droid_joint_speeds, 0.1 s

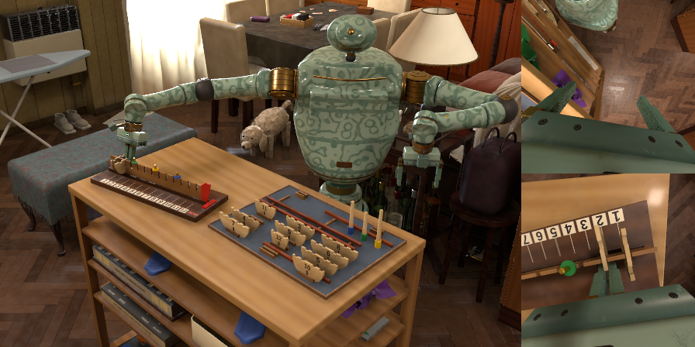R joints 134 109 -117 63 -124 88 -42, 264 -791 68, 27 -14 -95, -46 -89 0, 6. L joints 97 60 -93 132 120 -106 105, 371 235 95, 0 0 -100, 0 100 0, 110. Torso joints 304. Base. Camera 2096 -94 1016, -88 -10 -47, -11 99 -1

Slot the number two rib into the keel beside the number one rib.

[-0.04, -0.01, 0.06, 0.01, -0.04, 0.01, 0.00, 0.85, 0.00, 0.00, 0.00, 0.00, 0.00, 0.00, 0.00, 0.00, 0.000, 0.000, 0.000, 0.00]
